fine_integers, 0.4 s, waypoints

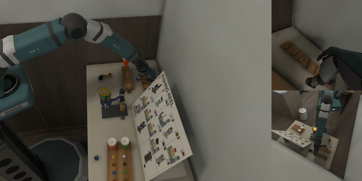R 716 -121 53, -17 19 -97, 89 -40 -23, 45, tips 15 5 124, 15 87 123, 7 43 74. Base. Camera 162 -751 973, 39 50 -77, 81 -58 4
71561,-12104,5279,-24362,-15540,548,4545,1546,458,12355,1541,8688,12304,656,4318,7431,0,0,0

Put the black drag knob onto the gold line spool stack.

69798,-16872,8329,-24133,-19275,1328,2056,1640,2286,10651,1684,7004,10805,658,4319,7442,-4,0,3
